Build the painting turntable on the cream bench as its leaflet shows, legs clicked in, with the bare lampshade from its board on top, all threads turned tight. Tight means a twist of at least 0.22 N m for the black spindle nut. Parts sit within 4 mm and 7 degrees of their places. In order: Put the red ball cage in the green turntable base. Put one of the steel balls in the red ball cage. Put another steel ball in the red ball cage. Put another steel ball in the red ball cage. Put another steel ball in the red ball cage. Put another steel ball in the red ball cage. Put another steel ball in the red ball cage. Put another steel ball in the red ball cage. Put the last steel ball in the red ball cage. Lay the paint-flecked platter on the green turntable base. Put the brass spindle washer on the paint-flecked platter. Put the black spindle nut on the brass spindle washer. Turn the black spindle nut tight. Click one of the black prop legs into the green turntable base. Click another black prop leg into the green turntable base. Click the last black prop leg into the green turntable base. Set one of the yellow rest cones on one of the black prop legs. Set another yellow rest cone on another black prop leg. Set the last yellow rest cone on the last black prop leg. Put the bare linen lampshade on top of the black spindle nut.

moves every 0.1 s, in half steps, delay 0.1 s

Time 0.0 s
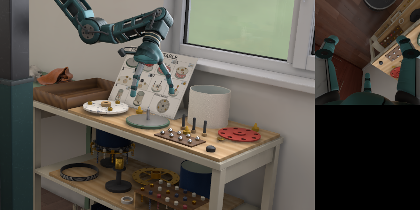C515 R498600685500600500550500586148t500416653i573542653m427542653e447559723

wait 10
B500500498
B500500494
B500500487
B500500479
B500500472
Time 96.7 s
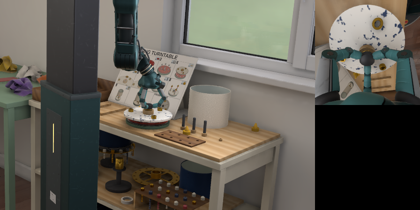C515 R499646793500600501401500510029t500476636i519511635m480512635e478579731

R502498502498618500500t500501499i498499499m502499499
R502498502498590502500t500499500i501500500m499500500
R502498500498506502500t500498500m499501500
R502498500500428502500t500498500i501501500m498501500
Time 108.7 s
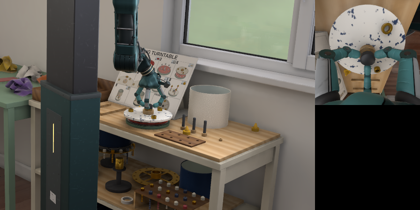C515 R499647793500600499412499452039t500472636i524514635m476514636e478582720

R500500500502402500500
R500500500502436500500t500502499i496498498m503498498
R500500500502472502500t500507495i489494493m511494492
Rt500511492i485491489m516491488
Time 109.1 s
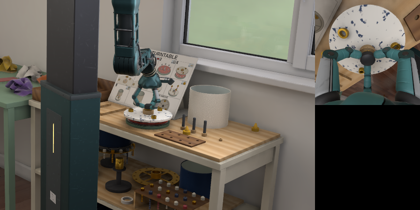C515 R499646793500600500461500408032t500476637i521512636m479512637e479584713

Rt500508495i489494493m511494493
Rt500506496i490494494m510494494
Ri491495495m509495495
Rt500505497i492495495
R500496500m508495495
Ri493496496m507495495
Rt500505497m507496496
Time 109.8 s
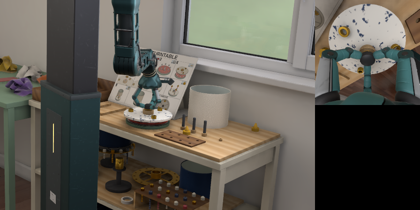C515 R499647793499600500462499407031t500477636i521512636m479512636e479584713

hold
Ri492495495m508495495
R500498500500514500500t500507496i491494494m510494494
R500498500500550500500m509494494
R500496498500582498500t500506496
R500496500500602498500t500507496
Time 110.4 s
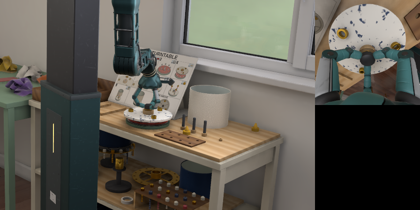C515 R499647793499600500442499418030t500477636i520512635m480512636e478583715

R500496500500610500500
R500496500500616500500
R500496500500616500500
R500496500500616500500
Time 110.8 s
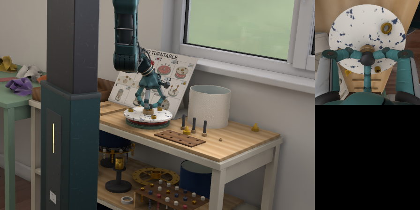C515 R499647793499600500403499474030t500477636i520512635m479512636e478581723

R500496500500614500500t500505497i493496496m507495495
R500496502498614500500t500502499i497498499m503498499
R500496502498606500500t500499500i501500500m499500500
R500496500500532500500t500499500
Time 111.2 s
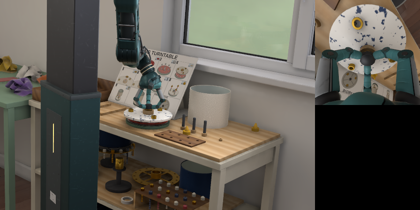C515 R499647793500600501415500553031t500477636i521512636m479512636e479575737

R500498500500446502500t500498499i501501499m498501499
R498500500500396502500t500498499i501501499m498501500
R500500498500386500500t500497499i502501499m497502500
R500500498500384500500t500498500
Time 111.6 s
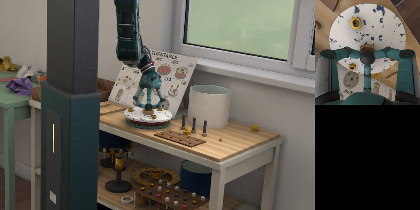C515 R499646793499600500408499539035t500474636i523513636m478513636e478577735

R500502498500384500500i501501500
R500502498502384500500t500499501
R500502498502386500500t500503501i499500501m502499500
R500500500502392500500t500505501i497498501m504498500
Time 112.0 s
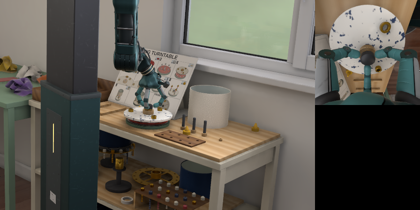C515 R499646793500600499414499449040t500472636i524514635m476514636e478583718

R500500500502398500500
R500500500502444502500t500503500i496498500m504498500
R500500500502520502500t500502498i497498498m504498498
R498502498500576500500t500507495i490494493m511493493
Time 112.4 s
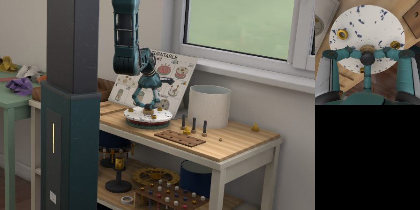C515 R499646793500600499453500412033t500476637i522513636m478513637e478584713

R498502500500602500500t500512492i484491489m517490488
R500500500500612500500t500512492i484491489m517490488
R500498500500616500500
R500498500500618498500t500511493i486492490m515491489
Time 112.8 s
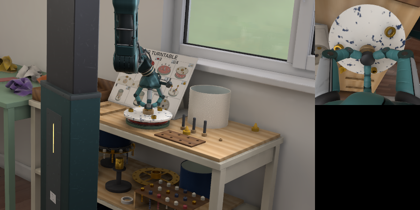C515 R499647793499600500410499457030t500477635i520512635m479512635e478582720

R500498502500616498500t500510494i487492491m515491490
R500498502500614500500t500507496i491495495m510494494
R500498502500616502500t500502499i497498499m503498499
R500498500500596500500t500499500i501500500m499500500
